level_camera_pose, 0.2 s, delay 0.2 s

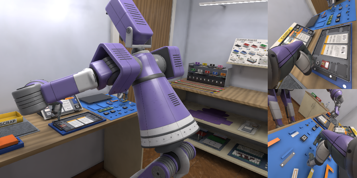R -56 480 1432, -1 100 0, -50 0 -86, 22, tips 16 21 106, 17 73 108, 6 43 74, -10 40 66. L -402 462 1028, 0 100 0, 5 0 -100, 0, tips 21 -44 80, 18 -48 125, 7 -43 74, -10 -40 66. Base. Camera 1316, 1 25 97, 100 -5 0
R486620608499600500450500414022t500500500i500500500m500500500r500500500 L400615507500600500505500400000t500500500i500500500m500500500r500500500 B500500500

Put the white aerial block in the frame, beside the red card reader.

R498621622500600500474500403022 Lt501500500i500499501r500499500
